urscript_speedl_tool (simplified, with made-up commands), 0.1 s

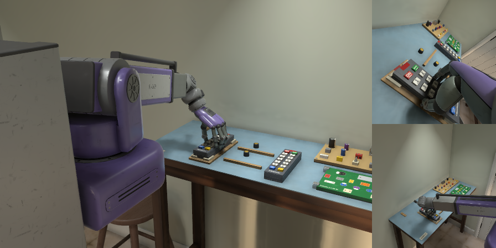R 88 527 1269, -1 100 4, 86 2 -52, 51, tips 17 14 123, 20 80 123, 4 80 122, -13 79 119, -28 76 108. Base. Camera 559, -1 34 94, 100 3 0

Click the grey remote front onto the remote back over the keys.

speedl(in_tool([0.003, -0.001, -0.040, 0.00, 0.00, 0.00]), a=5)
rq_move(156)
set_thumb([0.000, 0.000, 0.000])
set_index([0.000, 0.000, 0.000])
set_middle([0.000, 0.000, 0.000])
set_ring([0.000, 0.000, 0.000])
set_little([0.000, 0.000, 0.000])
set_base([0.000, 0.000, 0.00])
